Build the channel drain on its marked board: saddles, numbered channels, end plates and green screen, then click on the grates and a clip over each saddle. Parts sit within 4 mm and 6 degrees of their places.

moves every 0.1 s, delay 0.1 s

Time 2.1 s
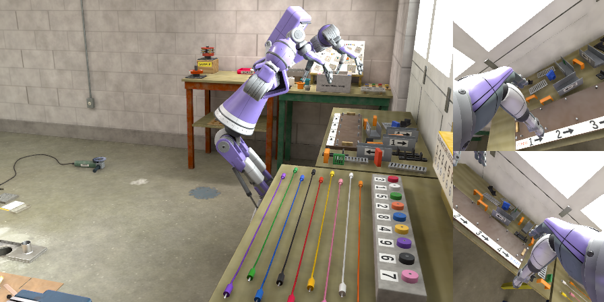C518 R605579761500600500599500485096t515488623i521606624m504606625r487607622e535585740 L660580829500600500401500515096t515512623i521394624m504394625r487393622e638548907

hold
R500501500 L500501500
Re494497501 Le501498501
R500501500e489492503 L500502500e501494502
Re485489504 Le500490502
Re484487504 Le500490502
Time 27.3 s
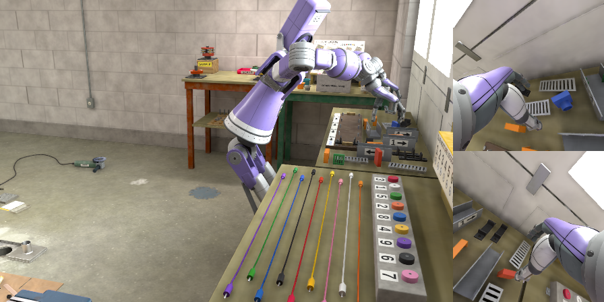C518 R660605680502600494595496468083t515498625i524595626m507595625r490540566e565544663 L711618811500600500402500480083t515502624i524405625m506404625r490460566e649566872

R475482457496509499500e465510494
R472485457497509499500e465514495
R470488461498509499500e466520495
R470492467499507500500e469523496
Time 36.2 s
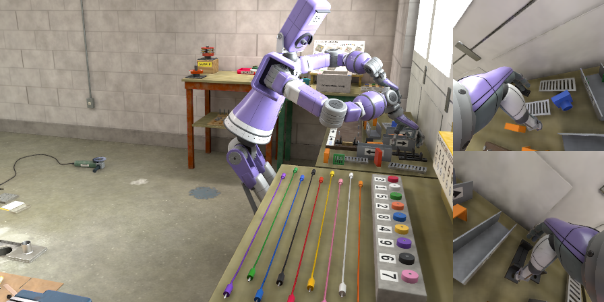C518 R697643712500600500597500478082t515498625i524595626m507595625r490540566e607601681 L711618811500600500402500480083t515502624i524405625m506404625r490460566e649566872

R500507500t500504500
R500502500t500504500i500496500m500495500
R500501500t500504500i500496500m500495500
Rt500504500i500496500m500495500
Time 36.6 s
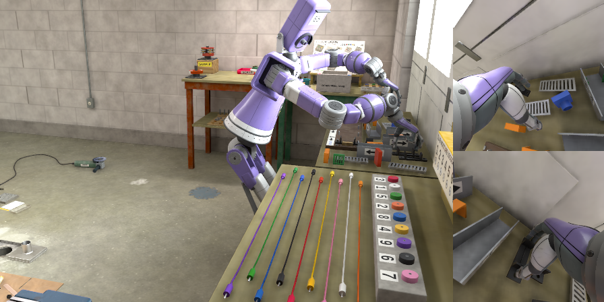C518 R697645712500600500597500478071t515503625i524590626m507589625r490540566e606602681 L711618811500600500402500480083t515502624i524405625m506404625r490460566e649566872

Rt500504500i500496500m500495500
Rt500504500i500496500m500499500
R500499500t500499500i500496500
R500492500t500502500i500499500m500498500
R500483501t500511500i499496500m500494499r500500498
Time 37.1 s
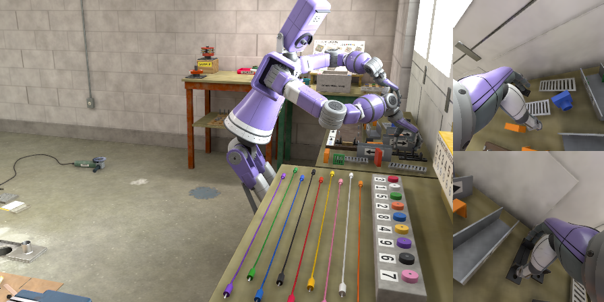C518 R697645712500600500597500478067t515504625i524586626m507587625r490540566e607602681 L711618811500600500402500480083t515502624i524405625m506404625r490460566e649566872

R498473505t501520499i499493500m499491499r500500497
R496466510500501500500t501522499i499491500m499490499
R492462521t501521498i499490499m500489498r500500497e509483502
R489462533i500489499m500488498r500500497
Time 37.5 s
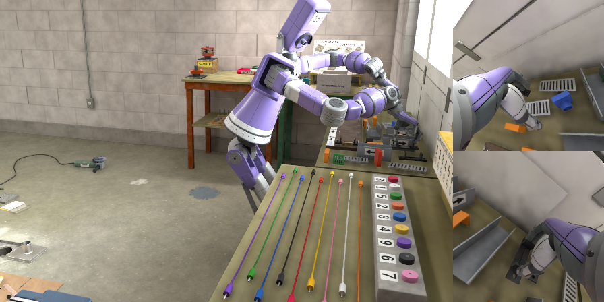C518 R696633715500600500597500477064t515507625i523586626m506586625r490540563e609597681 L711618811500600500402500480083t515502624i524405625m506404625r490460566e649566872

R485470544500501500500
R483481549r500501497
R482489552
R481495552500501501500
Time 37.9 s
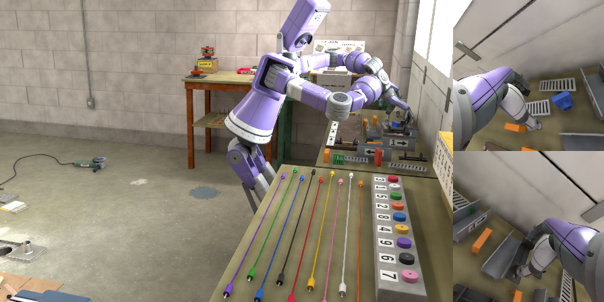C518 R689622733500600500597500476064t515506624i524585625m506585625r490541559e615594687 L711618811500600500402500480083t515502624i524405625m506404625r490460566e649566872

R481498552t500522498m500489498r500501498e520500526
R481499553500501500500e520499529
R481500553
R481499554500501500500i499491500r500501498e519495535
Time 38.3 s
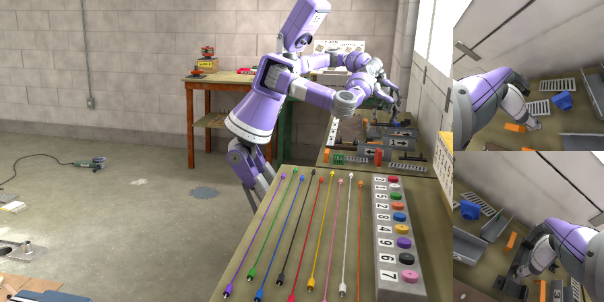C518 R681621755500600500597500474064t515506624i524585625m507585625r490542557e623595699 L711618811500600500402500480083t515502624i524405625m506404625r490460566e649566872

R481500554500501501500e520483534
R482500552e520472533
R481501553e518468535
R481500553500501500500e516466541
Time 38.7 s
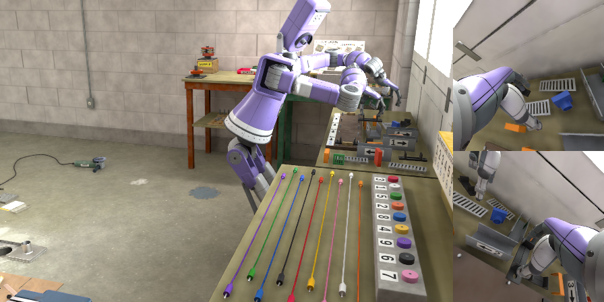C518 R673621778500600500596500473064t515507624i524585625m507585625r490543555e631585714 L711618811500600500402500480083t515502624i524405625m506404625r490460566e649566872

R481500552e512468544
R481504552e508481548
R483512549501501501500t502521498e504498546
R485521542
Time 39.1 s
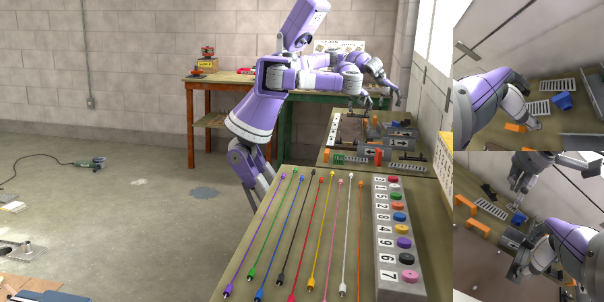C518 R666623799500600499596500472064t515507624i524585625m507585625r490543555e635577733 L711618811500600500402500480083t515502624i524405625m506404625r490460566e649566872

R490526527500501500500
R495525513
R498516504
hold
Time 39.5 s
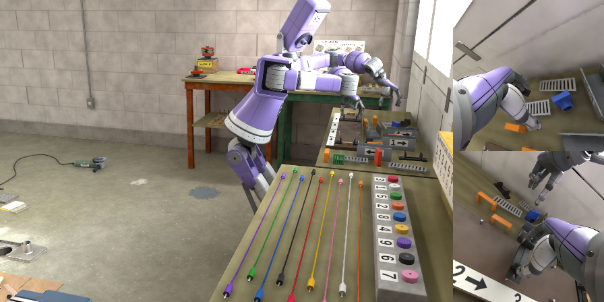C518 R662633809500600499596500471064t516507624i524585625m507585625r490543555e634583741 L711618811500600500402500480083t515502624i524405625m506404625r490460566e649566872

R500500500
hold
R500501500
R501503500498499500500
R501506501496498501500
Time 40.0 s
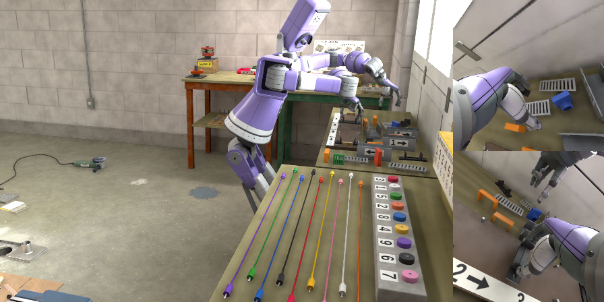C518 R662634809500600499596500471064t516507624i524585625m507585625r490543555e634583742 L711618811500600500402500480083t515502624i524405625m506404625r490460566e649566872

R501508501
R500509500
R500510499
R500511500
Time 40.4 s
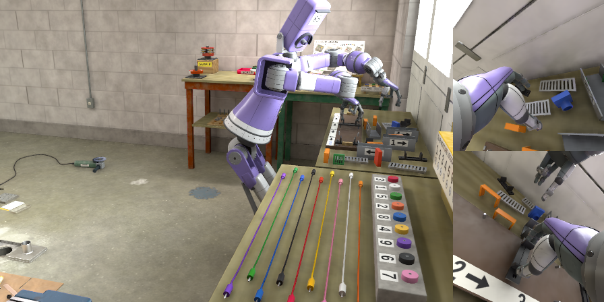C518 R662637809499600496596500473064t516507624i524585625m507585625r490543555e634585743 L711618811500600500402500480083t515502624i524405625m506404625r490460566e649566872

R500510500e497514501
R500509500e497514501
R500506500e498508500
Re500503501
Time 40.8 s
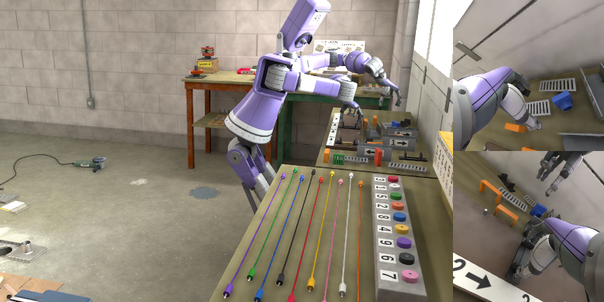C518 R662641810499600496596500473064t516506624i524585625m507585625r490543555e633589743 L711618811500600500402500480083t515502624i524405625m506404625r490460566e649566872

hold
hold
R500500500t500516499i499493500m499492499 L511499508500495500500
R500499500t500505500i500498500m500497500 L522500517500490500500
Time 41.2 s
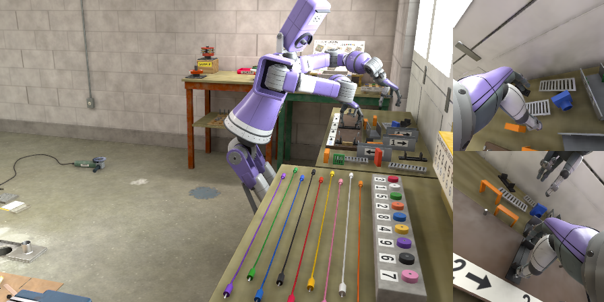C518 R662641810499600496596500473064t516506624i524585625m507585625r490543555e633589743 L712618812500600500403500478083t515502624i524405625m506404625r490460566e649566872

Rt500499500i500501500m500501500 L531501526500485500500
Rt500499500i500501500 L537501530500482500500
Rt500499500i500502500m500502500 L539501531500481500500e509499485
R500498499i500501500m500501500 L540501532500481499500e511498481
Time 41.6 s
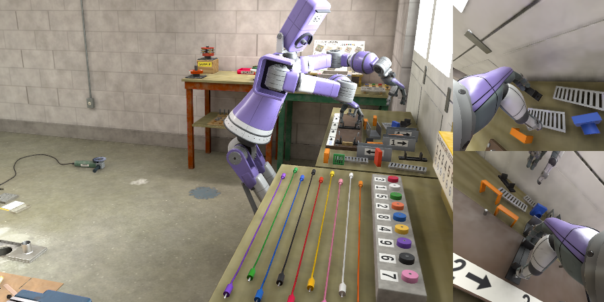C518 R662641810499600496596500473068t516504624i524587625m507587625r490543555e633589743 L727618823499600499411499455083t515502624i524405625m506404625r490460566e652567867

R501488496t500497500i500504500m500504500 L540506533501480499500
R503478491t500493500i500508500m500508500r500499504 L537514531501481499500
R508475477t500494500m500508500r500499505 L533525526501481499500
R512480462r500500506 L527533521500482499500
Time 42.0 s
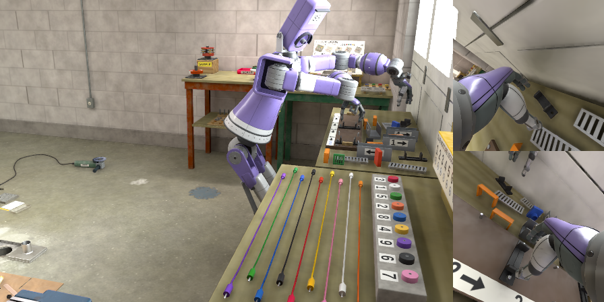C518 R664633805499600496596500473081t516498624i524594626m507594625r490542559e634585738 L742624837499600500427499432083t515502624i524405625m506404625r490460566e657570856

R516489452500500500500r500499506 L517536512500487499500
R517496448r500499505 L508532506501492499500
R517499448e493496450 L502520502
R517500448501500500500r500499502e490495450
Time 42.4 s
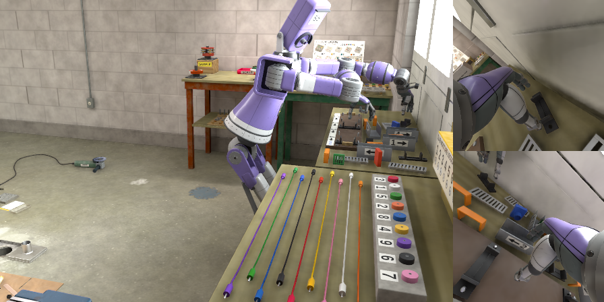C518 R670630784499600496596500473083t516497624i524595626m507596625r490541565e633584718 L747636840500600500436500423083t515502624i524405625m506404625r490460566e660577848

R517500447e487495453
R517500447e483497455
R517500448e481497458
R517500447501500499500e479498460
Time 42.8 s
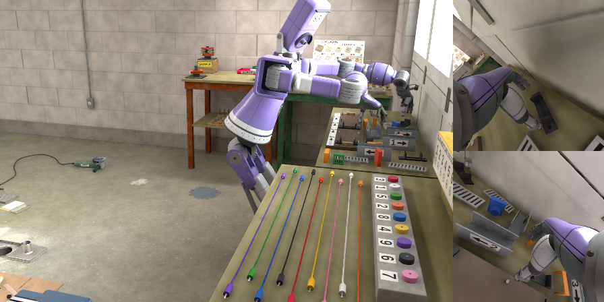C518 R678630762499600497596500473083t516497624i524595626m507596625r490540566e626582699 L747636840500600500436500423083t515502624i524405625m506404625r490460566e660577848

R517500447e478498463
R517500448e478498467
R517500447500500500500e478498471
R516500449e479498475
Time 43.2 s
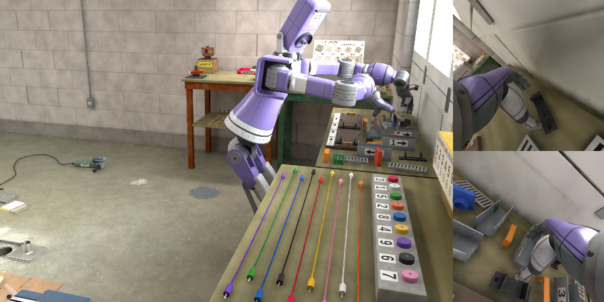C518 R685630741500600499596500473083t516497624i524595626m507596625r490540566e617581686 L747636840500600500436500423083t515502624i524405625m506404625r490460566e660577848

R517500447e479496476
R517501448501499500500
R518500447
R517500447
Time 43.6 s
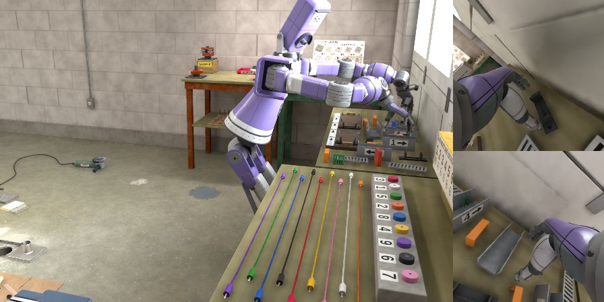C518 R692630719499600500597500474083t516497624i524595626m507596625r490540566e609580677 L747636840500600500436500423083t515502624i524405625m506404625r490460566e660577848

R517502448
R516505451
R512512463
R507519476500500499500
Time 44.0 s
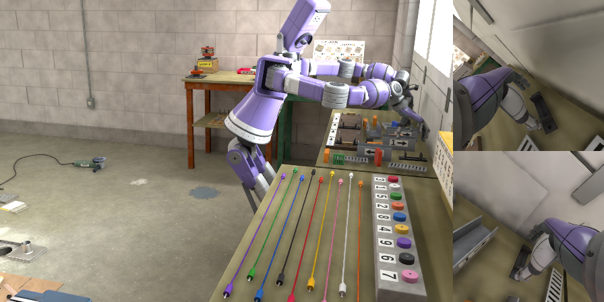C518 R698633699499600500597500474083t516497624i524595626m507596625r490540566e606582674 L747636840500600500436500423083t515502624i524405625m506404625r490460566e660577848

R503515490e498503499
hold
hold
hold
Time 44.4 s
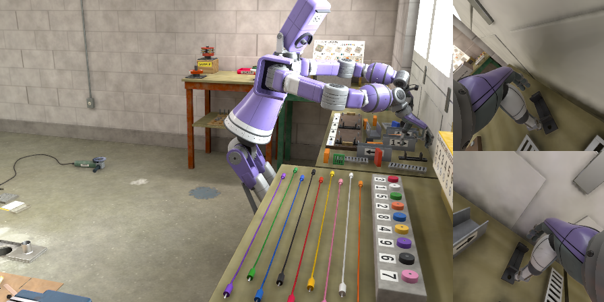C518 R699636697500600500597500474083t516497624i524595626m507596625r490540566e605582674 L747636840500600500436500423083t515502624i524405625m506404625r490460566e660577848

hold
R500500500
L500505499
L500513498
L500518498e502505494
L500518499
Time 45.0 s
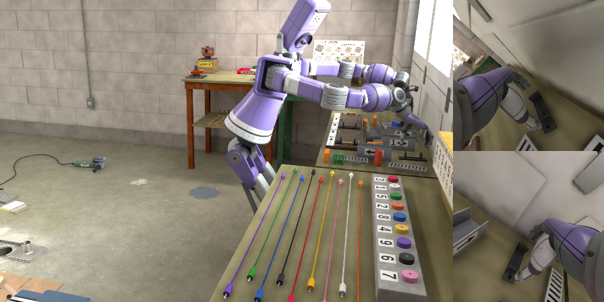C518 R699636697500600500597500474083t516497624i524595626m507596625r490540566e605583674 L747640839500600500436500423083t515502624i524405625m506404625r490460566e661579847

L500514500t500495500i500505500m500505500
L500509500
L501504500i500505500m500505500
Lt500496500i500505500m500505500
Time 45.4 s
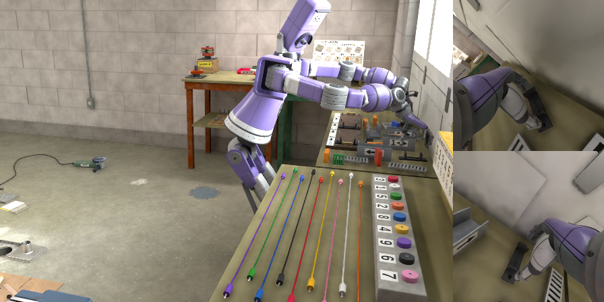C518 R699636697500600500597500474083t516497624i524595626m507596625r490540566e605582674 L747645839500600500436500423074t515498625i524409625m506409625r490460566e661581845

Lt500496500i500505500m500505500
Lt500496500i500505500m500505500
Lt500496500i500505500m500505500
Lt500497500i500501500m500501500
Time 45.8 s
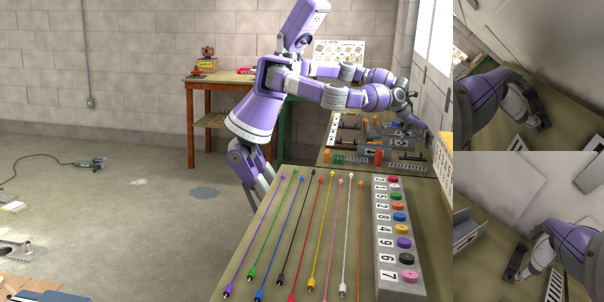C518 R699636697500600500597500474083t516497624i524595626m507596625r490540566e605582674 L747645839500600500436500423066t515495624i524414625m506414625r490460566e661581845

L499496500t500489500i499504500m500504499r500499498
L499488501t501481499i499508500m500507499r500500497
L496479503500503500500t501478499i499510500m500509499r500500497
L490472506500509500500t501478498i499512499m500511498r500500497
L481473512500514501500r500500497
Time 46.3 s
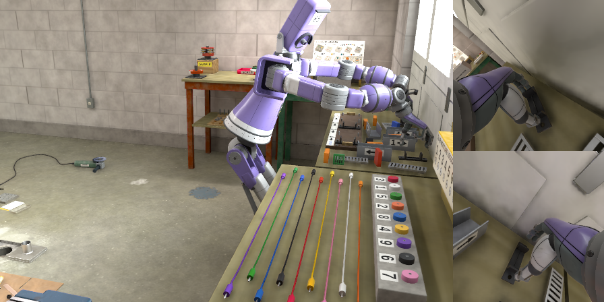C518 R699636697500600500597500474083t516497624i524595626m507596625r490540566e605582674 L746639840500600500434500425064t515493625i524414625m506414625r490460563e659577852

L472476518500518501500r500500497
L465484521499520500500r500500497
L462492523499520500500
L460497524500520501500r500499497e458496551
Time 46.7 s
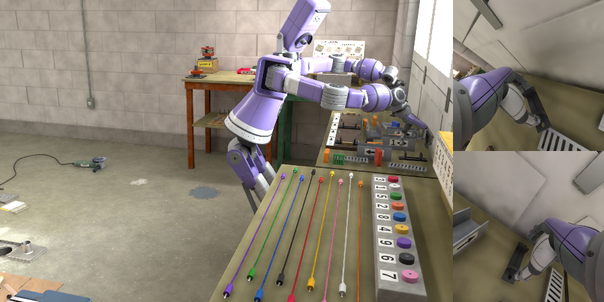C518 R699636697500600500597500474083t516497624i524595626m507596625r490540566e605583674 L734631847501600500417501444063t515493624i523415625m506415625r490460559e646573876

L461499523500519501500e457497544
L460500524499520501500e455500540
L461501524499520501500i500511500r499499499
L461500524500519501500
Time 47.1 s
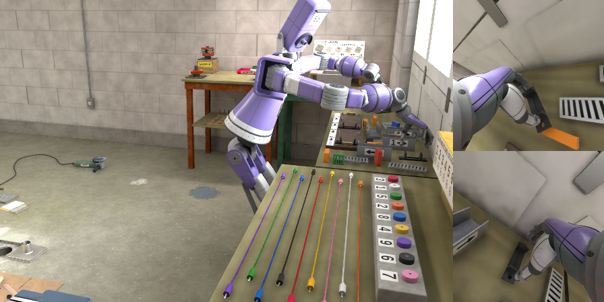C518 R699636697500600500597500474083t516497624i524595626m507596625r490540566e605582674 L717630857500600500405500470063t515493624i523415625m506415625r490459557e628573893

L461500523500519500500
L460500524499520500500r500499499
L462500524499519501500
L462501524500519501500
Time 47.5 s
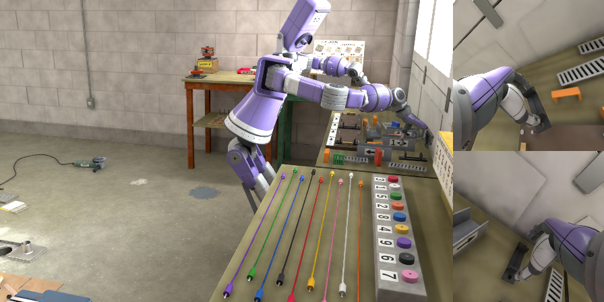C518 R699636697500600500597500474083t516497624i524595626m507596625r490540566e605583674 L701630867501600500400501498063t515493624i524415626m506415625r489457556e607574902

L462501523500519501500
L466503521500518500500e459505507
L472508517500515500500e471506503
L483509510500510500500
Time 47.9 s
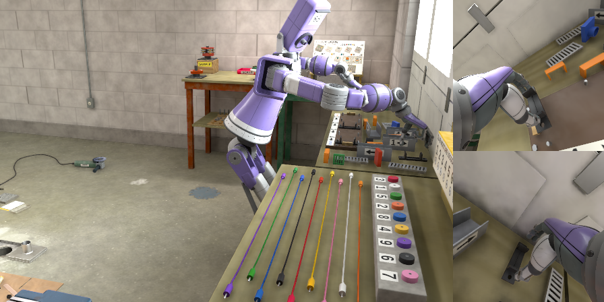C518 R699636697500600500597500474083t516497624i524595626m507596625r490540566e605582674 L686631876501600500403501523063t515493624i524415626m506415625r490457555e591576905

L493506505
hold
hold
hold
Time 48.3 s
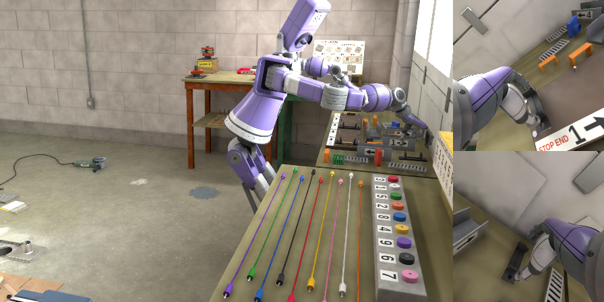C518 R699637697500600500597500474083t516497624i524595626m507596625r490540566e605582674 L683633878500600500404500529063t515493624i524415626m506415625r490457555e589576905

R500508500 L500503500499499501500
R501516500 L500507500497499501500
R501520500 L500510500
R500516500t499504500i500498500m500497500 L499509500
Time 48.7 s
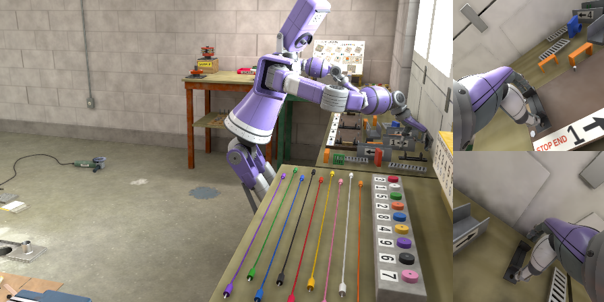C518 R699641697500600500597500474083t516497624i524595626m507596625r490540566e605585675 L683636878499600497404500528063t515493624i524415626m506415625r490457555e589576905

R500512500t499506500i500496500m500495500 L499510500
R500507500t500506500i500496500m500495500 L500511500
R500503500t500506500i500496500m500495500 L501510500
Rt500506500i500496500m500495500 L500509500
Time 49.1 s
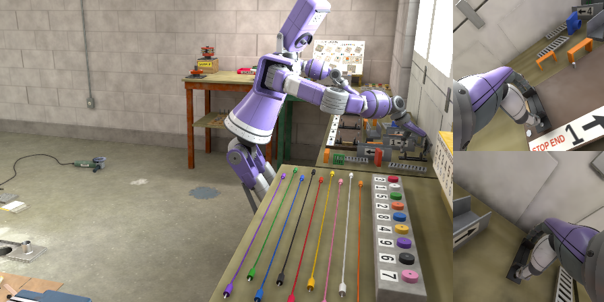C518 R699645697500600500597500474072t515504624i524591625m507590625r490540566e606587675 L683640878499600497404500528063t515493624i524415626m506415625r490457555e590576905

Rt500506500i500495500m500495500
Rt500505500i500495500m500495500
Rt500499500i500500499m500501500 L500502500
Rt500508500i500498500m500497500r500500499 L500502500
Rt501517499i499494500m500493499r500500497
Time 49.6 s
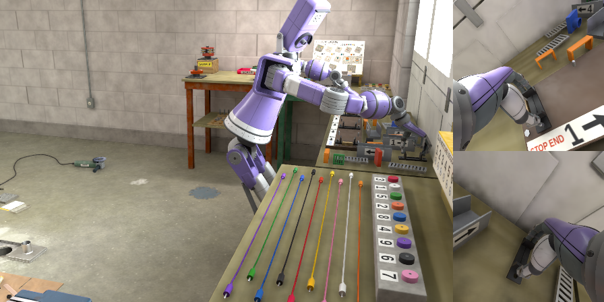C518 R699645697500600500597500474067t515506624i524588625m507588625r490540566e605587675 L683641878500600497404500528063t515493624i524415626m506415625r490457555e590576905

Rt501523498i499490500m500489498
R500499500t501521498r500500497 Lt502484499i499508499m500508499
R500493500t501522498i499488500m499488498r500500497 L500501500t500495500i500503500m500503500
R500484501 L500499500t500501500i500499500m500499500
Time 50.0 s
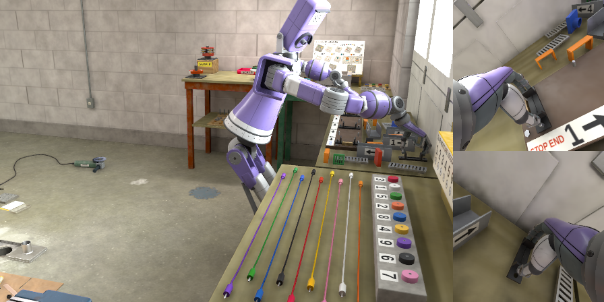C518 R699644697500600500597500474064t515509624i523587625m507587625r490540562e605586675 L683641878500600497404500528064t515494624i524415625m506415625r490457555e590576905

R498475505r500500497 Li500498500m500498500
R494471511 Lt500501500i500498500m500498500
R487470522i500489500r500501497 Lt500502500i500498500m500498500
R480472532501501501500e499485497 L499498500i500498500m500498500
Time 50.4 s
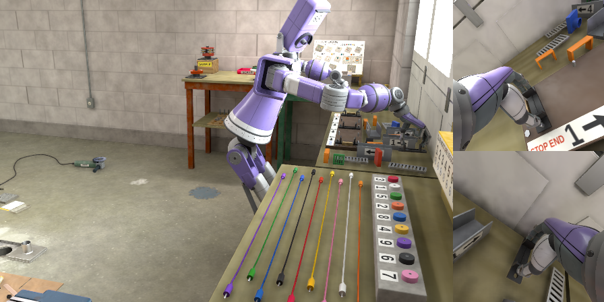C518 R696633701500600500597499474064t515508624i523587625m506587625r490540559e605582673 L683641878500600497404500528069t515496624i524412625m506412625r490457555e590576905

R475480540 L499487499t500507500i500492500m500492500r500501504
R473488544r500501498 L499473496500501500500t500506500r500501505
R473495546500500500500 L499462486500505500500t500504500r500501505e499501500
R473498545 L497459475501508500500r500501506e504502499
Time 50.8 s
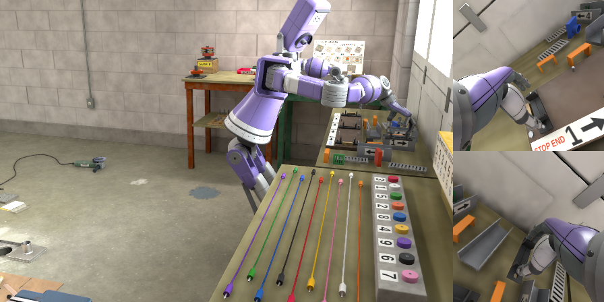C518 R686627719500600500596500473064t515508624i524587625m506587625r490542556e605579674 L682631875499600498405500531083t515502624i524405625m507405625r490458560e589576905

R472501546500501501500t500522498r500502499 L496463462501510500500
R473502545500501501500 L494474454500511501500r500501504
R473500546e518501517 L493483448500511500500
R473500547e520500520 L493491444500511500500
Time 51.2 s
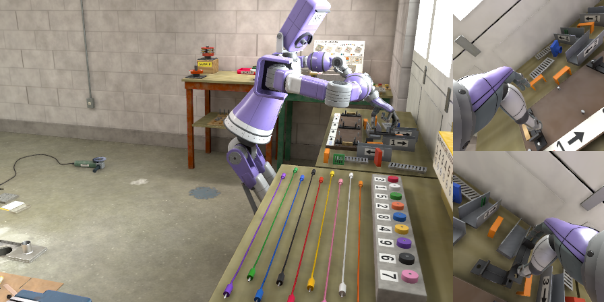C518 R674627738500600500596500472064t514508624i524587625m506587625r490544555e611580679 L680619857499600499411500545083t515502624i524404625m507404625r490460565e594575905

R472499546e522501524 L492496442500511500500r500500501
R473500545e523502528 L493499444500511500500
R473500546500501501500 L492500443500511500500
R473500545 L493500444500510500500
